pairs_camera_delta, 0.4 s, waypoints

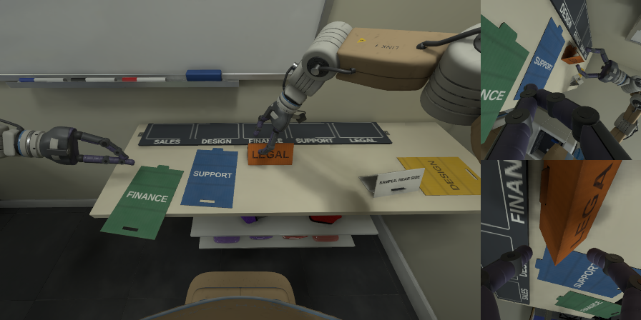R 60 -59 571, -40 55 74, 15 83 -54, 58, tips 0 -39 146, 0 36 146. L -305 -26 466, 87 6 48, 27 -89 -38, 0, tips 0 -20 140, 0 -34 158. Base. Head 0 50. Camera 1236, 0 -64 -77

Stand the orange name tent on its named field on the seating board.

R: position x=+10 y=-7 z=-21 rotation rx=+13.6 ry=+0.6 rz=-21.2 grip=+68 thumb thumb_x=+0 thumb_y=-52 thumb_z=-10 index index_x=+0 index_y=+55 index_z=-10 | L: position x=+0 y=-1 z=+1 rotation rx=-0.1 ry=+0.2 rz=+0.1 thumb thumb_x=+0 thumb_y=-13 thumb_z=-10 index index_x=+0 index_y=+9 index_z=-2
